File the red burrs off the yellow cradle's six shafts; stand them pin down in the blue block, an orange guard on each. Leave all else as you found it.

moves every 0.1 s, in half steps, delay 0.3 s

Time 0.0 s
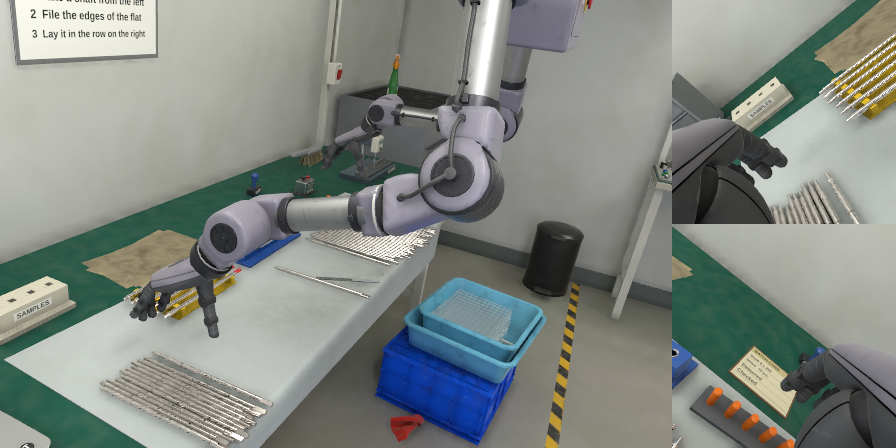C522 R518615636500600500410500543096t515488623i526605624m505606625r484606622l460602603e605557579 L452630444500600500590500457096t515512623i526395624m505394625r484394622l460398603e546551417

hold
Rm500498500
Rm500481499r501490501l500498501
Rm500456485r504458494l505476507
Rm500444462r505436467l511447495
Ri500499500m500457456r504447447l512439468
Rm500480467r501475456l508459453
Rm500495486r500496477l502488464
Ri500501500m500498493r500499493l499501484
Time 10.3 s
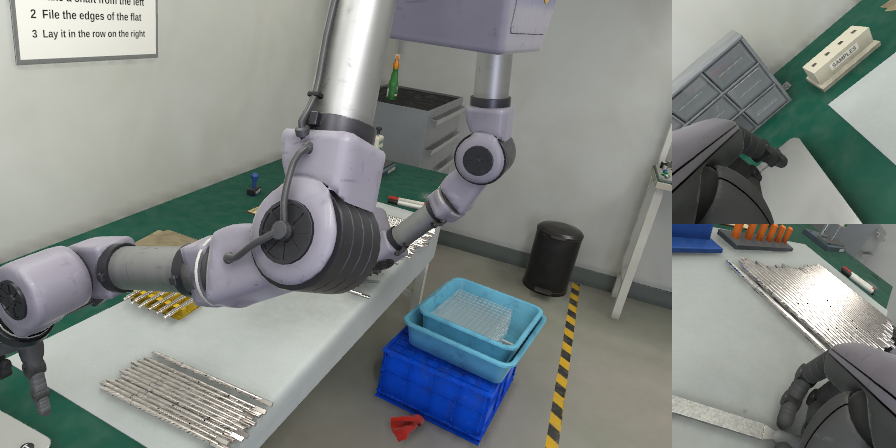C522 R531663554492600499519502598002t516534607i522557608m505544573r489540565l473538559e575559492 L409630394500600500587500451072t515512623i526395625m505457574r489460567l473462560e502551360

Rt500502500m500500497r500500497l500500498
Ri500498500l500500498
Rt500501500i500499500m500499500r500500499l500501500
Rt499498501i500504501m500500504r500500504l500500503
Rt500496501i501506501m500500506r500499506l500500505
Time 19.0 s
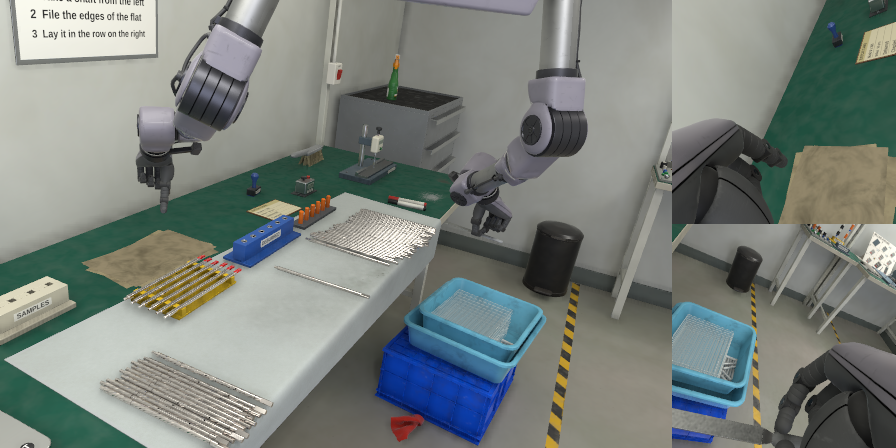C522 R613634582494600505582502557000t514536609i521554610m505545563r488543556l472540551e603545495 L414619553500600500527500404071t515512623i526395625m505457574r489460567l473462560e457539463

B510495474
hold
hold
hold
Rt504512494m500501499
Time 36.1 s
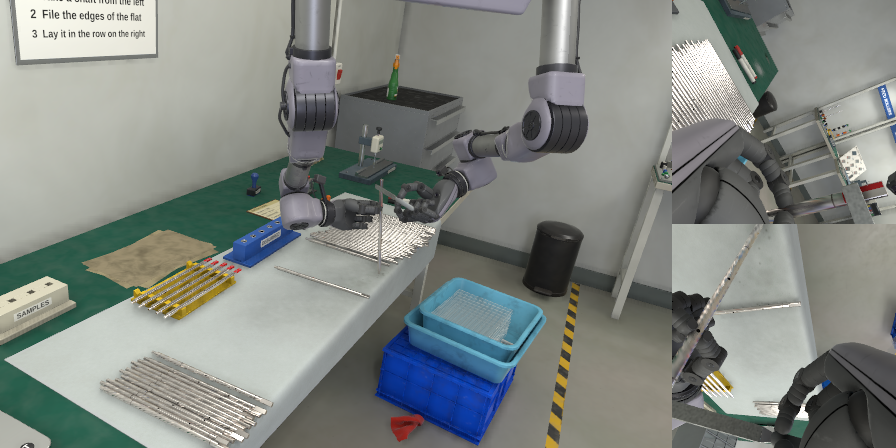C522 R545603543407481469492594466000t515536609i521553610m505545562r488543556l472540551e604543496 L542617565599490487485470406000t516462608i521446610m505455563r488457556l472460551e493548505

R475500550
R496500511
R516500466
R531500443
R529500450
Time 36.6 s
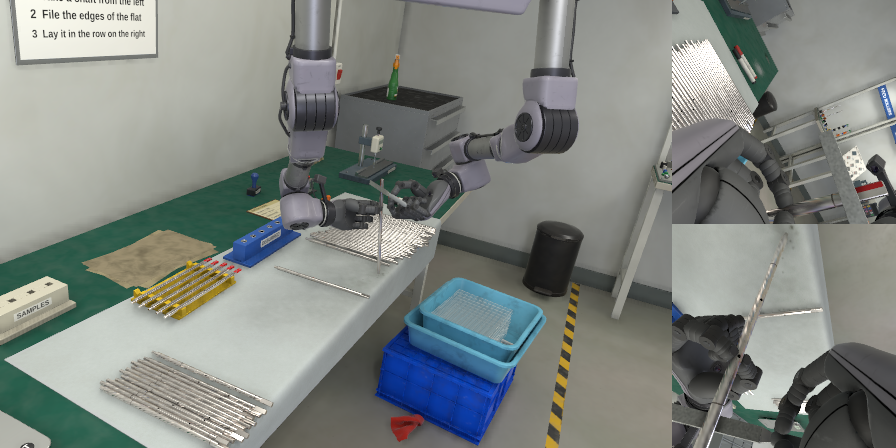C522 R542604552407477473487593465000t515535609i521553610m505545562r488543556l472540551e602546505 L542617565599490487485470406000t516462608i521446610m505455563r488457556l472460551e493548505

R508500491
R484500530
R470500554
R473500550
R496500509
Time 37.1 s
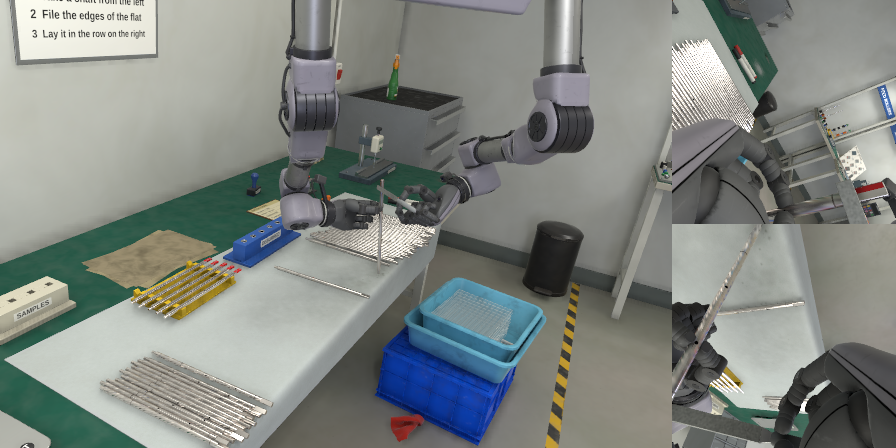C522 R547604544407477473487593465000t515535609i521553610m505545562r488543556l472540551e606544498 L542617565599490487485470406000t516462608i521446610m505455563r488457556l472460551e493548505

R518500469
R533500443
R526498448
R498498475
R469496501
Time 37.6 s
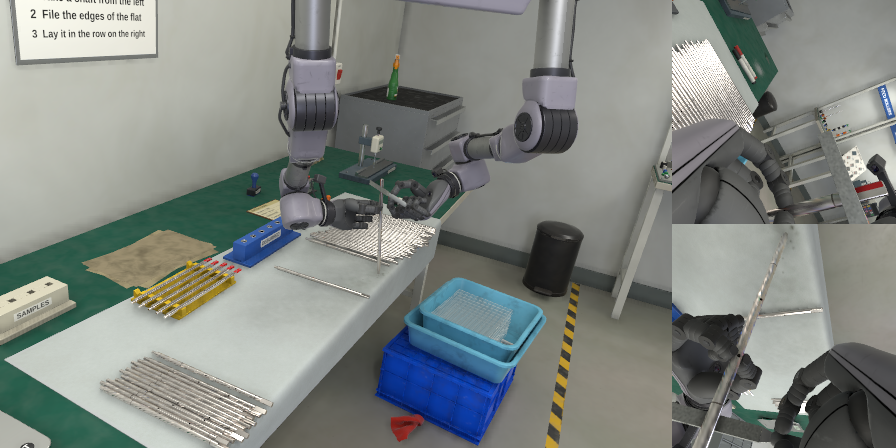C522 R544604550407477472487593465000t515535609i521553610m505545562r488543556l472540551e604545502 L542617565599490487485470406000t516462608i521446610m505455563r488457556l472460551e493548505

R464482520506502491500
R475470524512502478500 Lt502486493i499516487
R485464526513502472500
R485464526513502474500
R491476517509502483500
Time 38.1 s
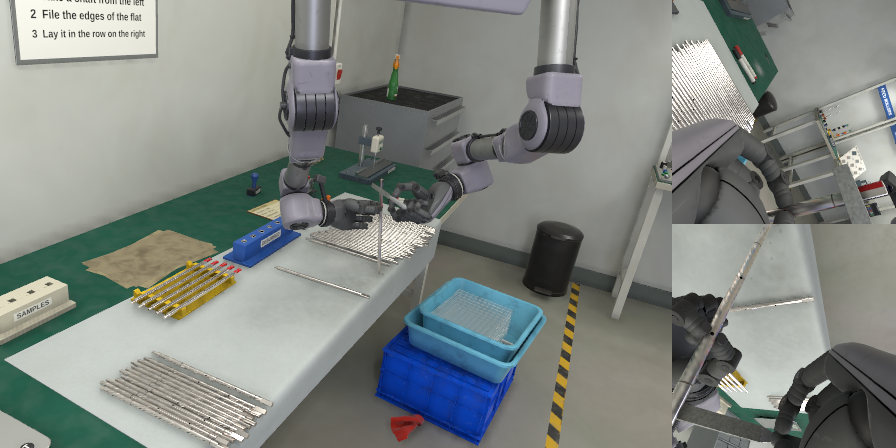C522 R542602545406479473489594467000t515536609i521553610m505545562r488543556l472540551e602544496 L542617565599490487485470406000t516462608i521446610m505455563r488457556l472460551e493548505

hold
hold
hold
R503500494499502508500 L501506492500486500500
R506502487497506516500 L504506487502472500500
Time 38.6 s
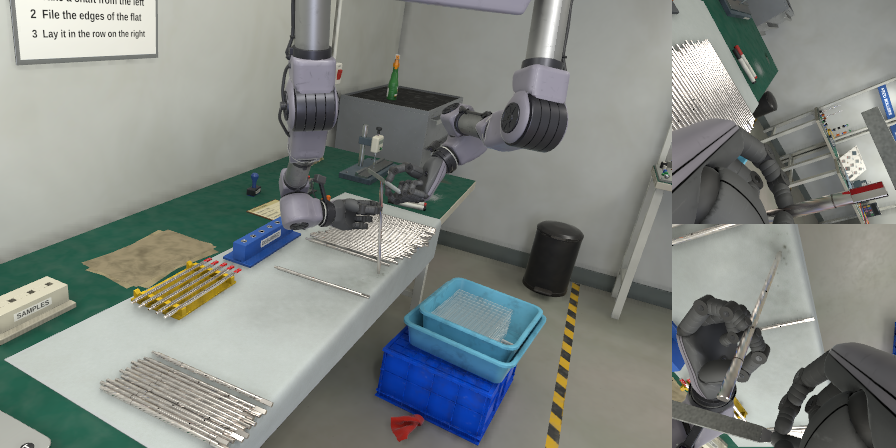C522 R539596550404499473506597475000t515536609i521553610m505545562r488543556l472540551e592542491 L542617565599490487485470406000t516462608i521446610m505455563r488457556l472460551e493548505

R509504481496508520500 L507506481502466500500
R507502483498510520500 L507506483502464500500
R504502487498510520500 L506506489502464500500
R507502485497508518500 L506506487502466500500
R507502485497508518500 L506506487502466500500
